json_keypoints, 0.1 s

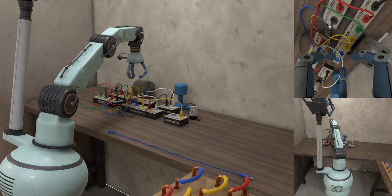R 611 198 159, 0 0 -100, 100 4 0, 40, tips 0 -28 133, 25 14 132, -24 14 132. Base. Camera -760 -1102 560, 72 64 -26, 66 -75 -1
{"arm": {"points": [611.1, 197.9, 279.4, 580.4, 197.2, 159.5, 640.7, 199.5, 159.3], "thumb": [0.0, -28.2, 132.8], "index": [24.6, 14.4, 132.2], "middle": [-24.1, 13.9, 132.2]}, "base": [0.0, 0.0, 0.000]}

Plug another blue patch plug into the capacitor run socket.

{"arm": {"points": [605.7, 197.5, 287.4, 574.9, 196.8, 167.6, 635.0, 199.1, 167.2], "thumb": [0.0, -28.1, 132.8], "index": [24.0, 14.0, 132.6], "middle": [-23.6, 13.7, 132.6]}}
